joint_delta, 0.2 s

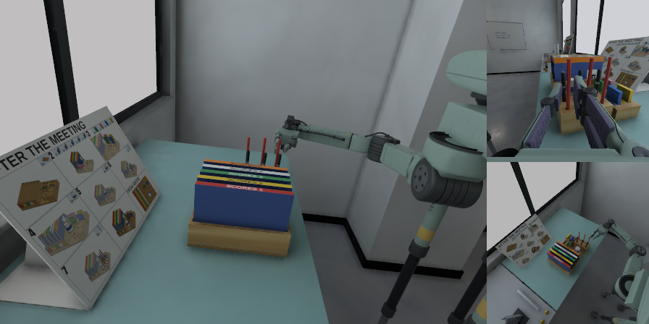R joints 97 81 -89 72 -9 100 -92, 588 -302 920, 25 97 0, 97 -25 0, 19. Torso joints 575. Base. Camera 707 630 1269, 1 -91 -41, -99 -5 10

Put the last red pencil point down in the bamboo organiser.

R473532509397529577508540 B500500500
